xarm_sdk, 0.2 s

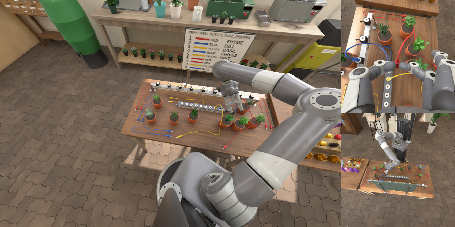R 627 106 218, 20 -57 -80, -90 -43 8, 6, tips 0 -18 158, 30 94 177, 0 11 161, -30 94 177. Base. Head 35 61. Camera -6 194 857, 40 28 -87, 57 -82 0
arm.set_servo_cartesian([627.0, 106.4, 217.9, 174.1, -36.8, -60.8])
arm.set_gripper_position(33)
arm.move_thumb(0.0, -17.7, 158.4)
arm.move_index(30.3, 93.8, 176.6)
arm.move_middle(0.0, 11.4, 161.1)
arm.move_ring(-30.3, 93.7, 176.7)
base.move(0.0, 0.0, 0.0)
head.move(35.1, 60.8)

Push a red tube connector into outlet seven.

arm.set_servo_cartesian([615.8, 158.5, 217.6, 174.1, -42.4, -60.3])
arm.set_gripper_position(0)
arm.move_thumb(0.0, -3.2, 148.9)
arm.move_index(30.3, 93.9, 176.9)
arm.move_middle(0.0, -11.1, 146.1)
arm.move_ring(-30.3, 94.1, 176.7)
